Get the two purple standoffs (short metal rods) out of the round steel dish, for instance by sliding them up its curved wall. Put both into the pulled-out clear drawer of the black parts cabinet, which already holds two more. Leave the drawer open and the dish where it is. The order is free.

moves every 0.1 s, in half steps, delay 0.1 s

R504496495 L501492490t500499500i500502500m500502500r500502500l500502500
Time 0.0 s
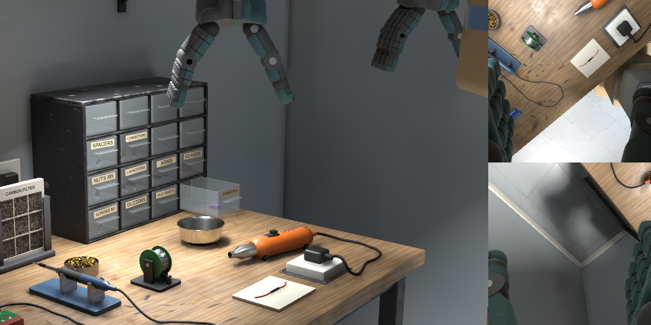C513 R597542692500600500401500484156t500404681i543593684m514593684r486593684l457593684e642501625 L494548595501600501599499516156t500597680i543407683m514407683r486407683l457407683e478449520

Lt500506495i500499498m500499498r500499498l500499498
Lt500491503i500499499m500499499r500499499l500499499
Lt500473509i500502500m500502500r500502500l500502500
Lt500473509i500504501m500504501r500504501l500504501
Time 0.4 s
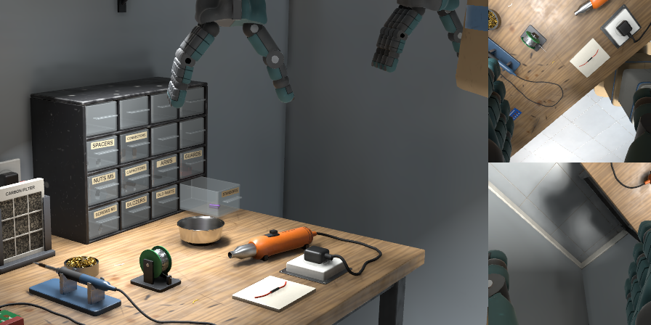C513 R597542692500600500401500484156t500404681i543593684m514593684r486593684l457593684e641501625 L494548595501600500599499516156t500591682i543407683m514407683r486407683l457407683e477450519

Lt500472507
Lt500472504i500504500m500504500r500504500l500504500
Lt500472503i500504500m500504500r500504500l500504500
Lt500472501i500504500m500504500r500504500l500504500
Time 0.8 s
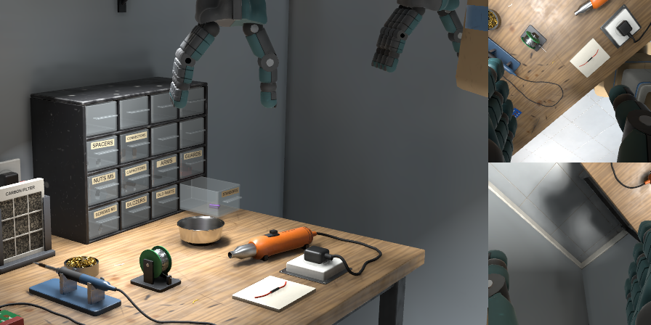C513 R597542692500600500401500484156t500404681i543593684m514593684r486593684l457593684e641501625 L494548595501600500599499516126t500563689i543412683m514412683r486412683l457412683e477450519

Lt500472499i500505501m500505501r500505501l500505501
Lt500472498i500506501m500506501r500506501l500506501
Lt500473496i500506501m500506501r500506501l500506501
Lt500473494i500505500m500505500r500505500l500505500
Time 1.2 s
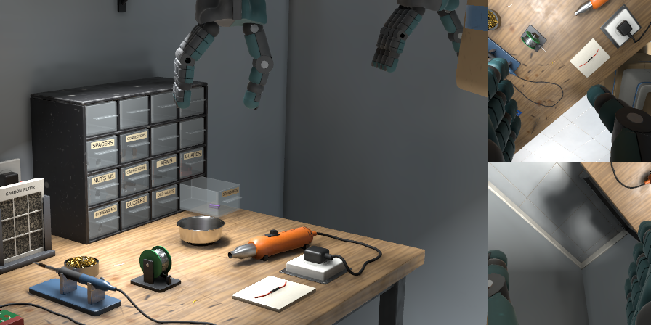C513 R597542692500600500401500484156t500404681i543593684m514593684r486593684l457593684e641501625 L494548595501600500599499516090t500534689i543418684m514418684r486418684l457418684e477450519

Lt500476493i500505500m500505500r500505500l500505500
Lt500481493i500505500m500505500r500505500l500505500
R504498495 Lt500486493i500505500m500505500r500505500l500505500
R504504495e496492505 L501498490t500489493i500505500m500505500r500505500l500505500e499510498
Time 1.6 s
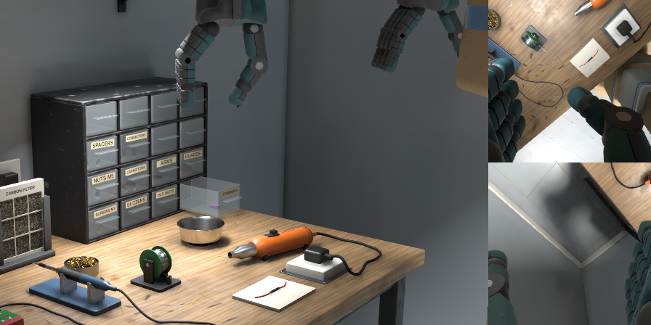C513 R597542692500600500401500484156t500404681i543593684m514593684r486593684l457593684e641501625 L494548595501600500599499516059t500509682i543424684m514424684r486424684l457424684e477450519

R504514495e496502505 L501508490t500491493i500505499m500505499r500505499l500505499e500518500
R505524497e496512505 L501520490t500492493i500505499m500505499r500505499l500505499e499534498
R503532498e496520505 L501530490t500493493e498546497
R502540496e495528503 L501538490t500493493i500502500m500502500r500502500l500502500e496564493
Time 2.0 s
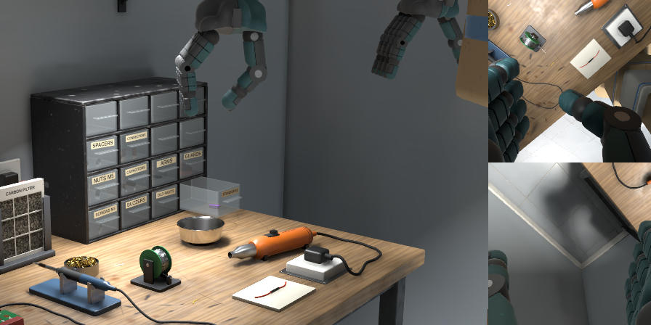C513 R597547692500600500401501484156t500404681i543593684m514593684r486593684l457593684e642505625 L494553595501600500599499516043t500499675i543430683m514430683r486430683l457430683e478452520

R504550495e497534502 L501546490e488604484
R504552495e497536502 L501546490e487612482
R502544496e495532503 L501540490e492582491
R502536496e496528505 L501534490e500544500
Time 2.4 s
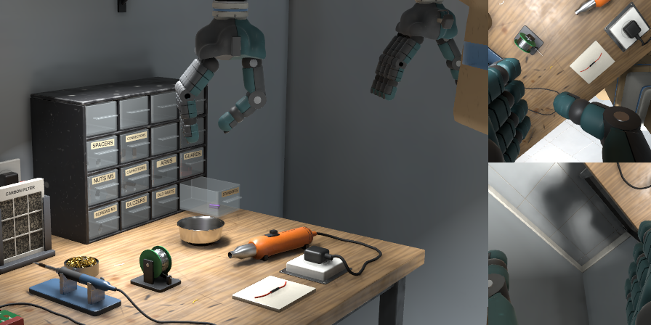C513 R597558692501600500401501484156t500404681i543593684m514593684r486593684l457593684e642515625 L493564595501600500599499516037t500494670i543431683m514431683r486431683l457431683e476468518

R505536497e496528505 L504534491t500500499e506510510
R505542497e496532505 L503540494e501540502
R504544495e495534503 L501540495e491590489
R501542495e495532503 L500540493e490602487
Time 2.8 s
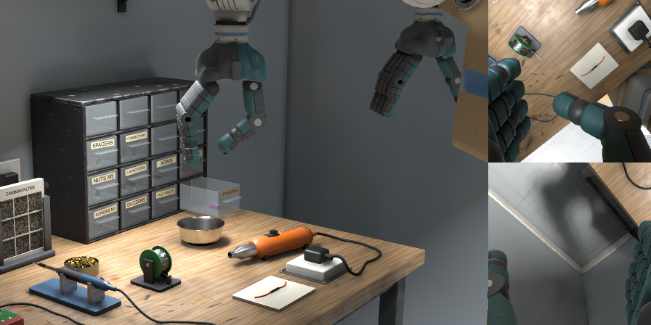C513 R598568692500600500401500484156t500404681i543593684m514593684r486593684l457593684e642524625 L494574595501600501599499516036t500494669i543431683m514431683r486431683l457431683e477473519

R500536496e496528505 L499534491e495568496
R502536496e496528505 L501534490e496564498
R505534497e496528505 L502532492e496562498
R505536497e496528505 L502534492500500500500e496564498
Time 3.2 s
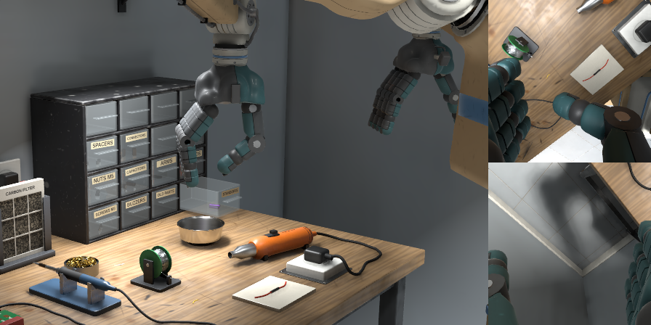C513 R597577692500600500401501484156t500404681i543593684m514593684r486593684l457593684e641534625 L494583595501600500599499516037t500494669i543431683m514431683r486431683l457431683e476487518

R503534498e496528505 L502534492e497560499
R502536496e496530505 L500536493500500500500e496564498
R502536496e496530505 L499534491e497562499
R504532495e496526505 L499530491500500500500e497552499
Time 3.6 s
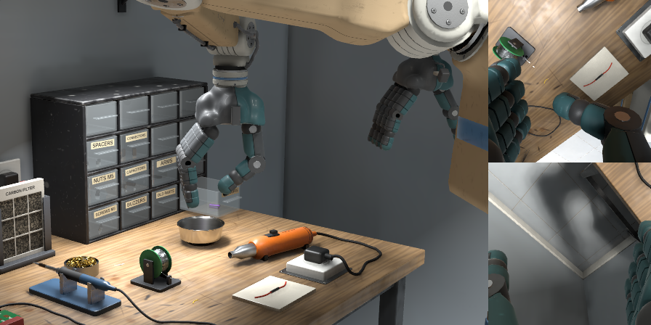C513 R597586692500600500401500484156t500404681i543593684m514593684r486593684l457593684e641543625 L494592595501600500599499516037t500494669i543431683m514431683r486431683l457431683e476497519

R504528495e497524506 L502528492e498548501
R502530496e497526506 L502530492498500501500e497554499
R503528498e495528507 L502528492e510486522
R503518498e496520509 L500518493e516458528
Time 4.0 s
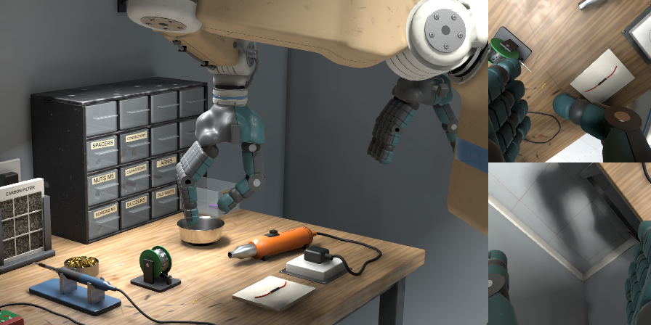C513 R597594692501600500401501484156t500404681i543593684m514593684r486593684l457593684e641554626 L494601595501600499599499516037t500494669i543431683m514431683r486431683l457431683e477501521

Re497504506 L501502495e508484514
hold
R501498495
L499494487
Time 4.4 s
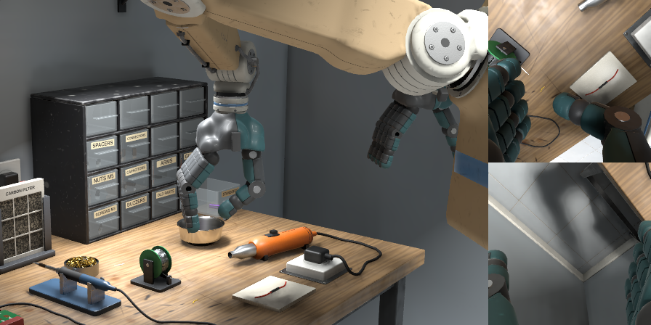C513 R597594692500600500401500484156t500404681i543593684m514593684r486593684l457593684e641556626 L494602596501600498599500516037t500494669i543431683m514431683r486431683l457431683e478498524

hold
hold
L502492492
L508494493502496496500
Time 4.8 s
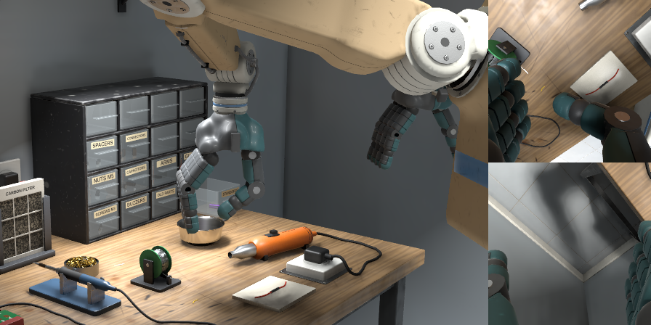C513 R597595692500600500401500484156t500404681i543593684m514593684r486593684l457593684e641556626 L494602595501600498599500516037t500494669i543431683m514431683r486431683l457431683e478499523

L516494500505492493500
L526494508509486488500
L538494517512480481500
L546492527514474476500
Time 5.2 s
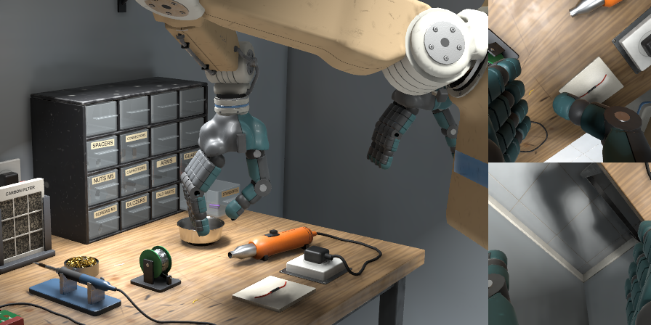C513 R597595692500600500401501484156t500404681i543593684m514593684r486593684l457593684e641556626 L498603598508600503597492524037t500494669i543431683m514431683r486431683l457431683e478499523

L553488536517468469500
L560482544518462464500
L563472553520456458500
L565462564520450451500
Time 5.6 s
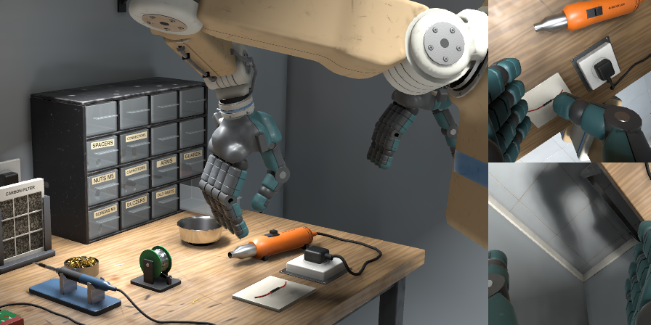C513 R597595692500600500401501484156t500404681i543593684m514593684r486593684l457593684e641556626 L511601609529594519582465545037t500494669i543431683m514431683r486431683l457431683e477504521

L561450573519446445500
L554436582518440439500
L541424587516436433500
L525412592516432424500
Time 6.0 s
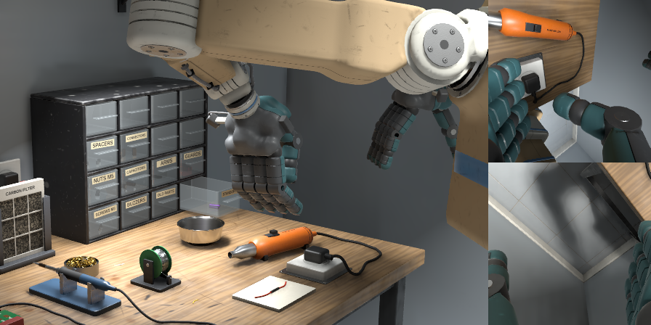C513 R597595692500600500401501484156t500404681i543593684m514593684r486593684l457593684e641556626 L524587629552569551528430566037t500494669i543431683m514431683r486431683l457431683e475515518

L505404592512428417500
L481402590508426407500
L455404582505426402500
L428414574503426394500
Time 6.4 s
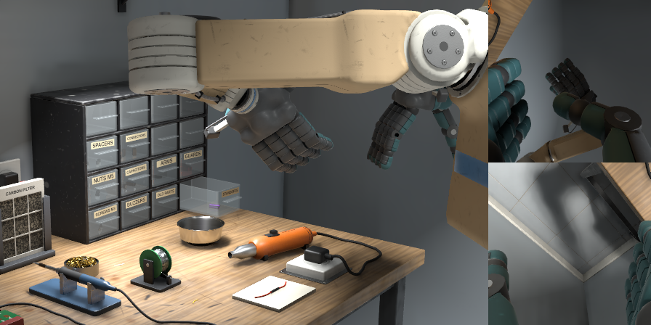C513 R597595692500600500401500484156t500404681i543593684m514593684r486593684l457593684e641556626 L520567650549530582445438555037t500494669i543431683m514431683r486431683l457431683e475529515

L404432562500426389500
L388458546499428383500
L377490532496430377500
L377526516493432372500
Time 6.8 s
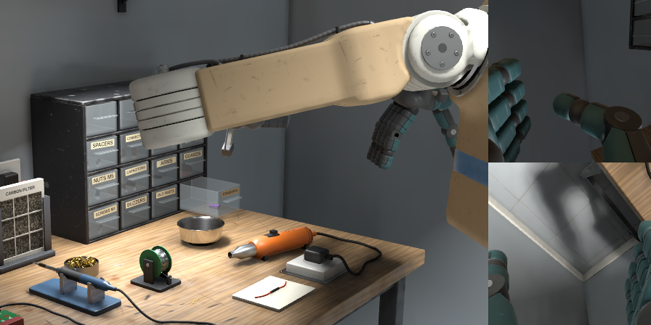C513 R597595692500600500401500484156t500404681i543593684m514593684r486593684l457593684e641555626 L496558663512506599402513511037t500494669i543431683m514431683r486431683l457431683e478548515

L387562501489434370500
L408596489486436369500
L442618483486438369500
L479614484487444374500
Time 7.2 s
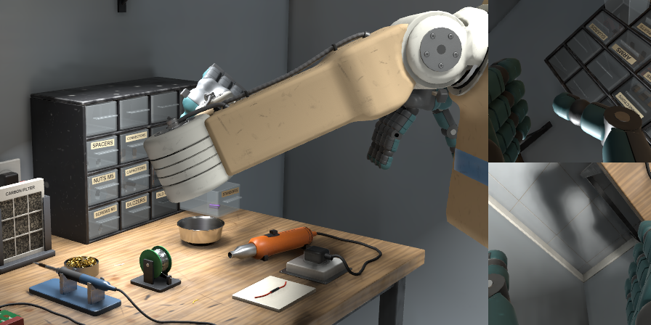C513 R597595692500600500401501484156t500404681i543593684m514593684r486593684l457593684e641556626 L477575664479519596450582473037t500494669i543431683m514431683r486431683l457431683e483560516

L511584491492452387500
L523550500498458402500
L521526509501460414500
L513512514501460426500
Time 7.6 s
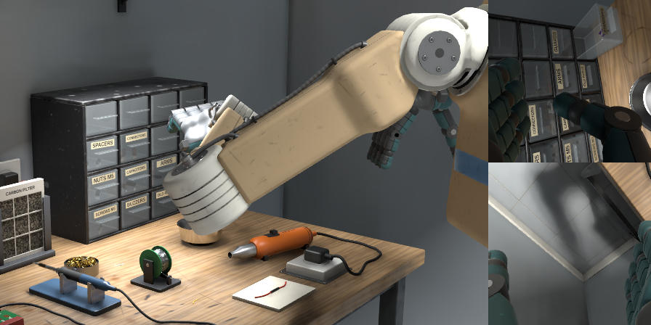C513 R597595692500600500401501484156t500404681i543593684m514593684r486593684l457593684e641556626 L478592663474544586537587467037t500494669i543431683m514431684r486431683l457431683e489573523

L507502517502458432500
L506498515502458436500
L511494515502458439500
L514494513501458442500
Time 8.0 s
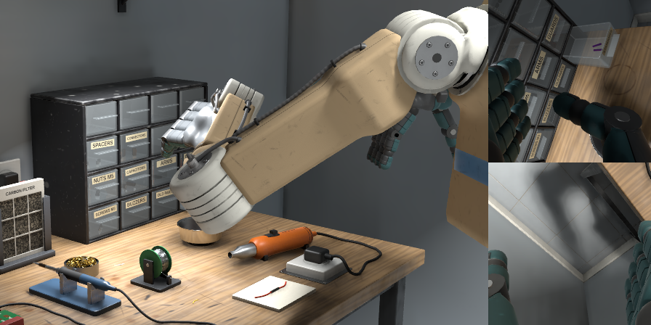C513 R597595692500600500401501484156t500404681i543593684m514593684r486593684l457593684e641556626 L480594667474557578582555487037t500494669i543431683m514431683r486431683l457431683e490575533

L518492511501460446500
L521494509499460450500
L521494504496460454500
L518498499494462457500
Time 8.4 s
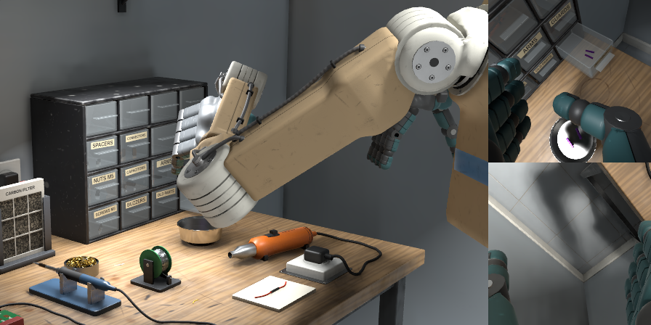C513 R597595692500600500401501484156t500404681i543593684m514593684r486593684l457593684e641556626 L484594669477568569597517516037t500494669i543431683m514431683r486431683l457431683e492576544

L512504484488462463500
L505508472481464472500
L499508466479468480500
L498508464479472487500
